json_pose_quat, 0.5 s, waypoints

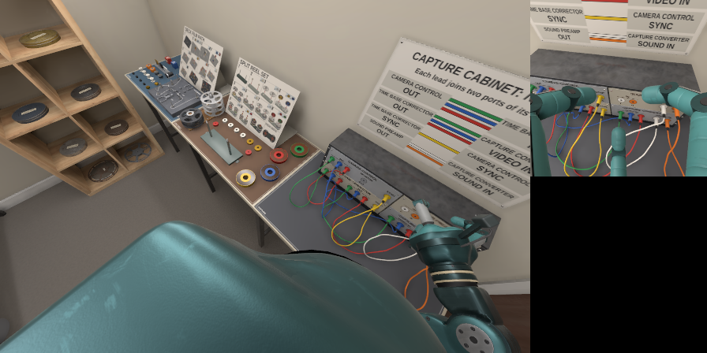R 483 -134 1175, 90 12 -43, -11 -88 -46, 59, tips 0 -37 144, 33 19 144, -33 19 145. Base. Camera 81 48 1614, 40 37 -84, 68 -73 0
{"arm": {"position": [0.483, -0.134, 1.175], "rotation": [0.176, -0.827, 0.172, -0.505], "gripper": 0.059, "thumb": [0.000, -0.037, 0.144], "index": [0.033, 0.019, 0.144], "middle": [-0.033, 0.019, 0.145]}, "base": [0.000, 0.000, 0.000]}

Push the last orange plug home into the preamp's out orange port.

{"arm": {"position": [0.490, -0.117, 1.180], "rotation": [0.222, -0.815, 0.211, -0.492], "gripper": 0.060, "thumb": [0.000, -0.038, 0.144], "index": [0.033, 0.020, 0.144], "middle": [-0.034, 0.019, 0.144]}}
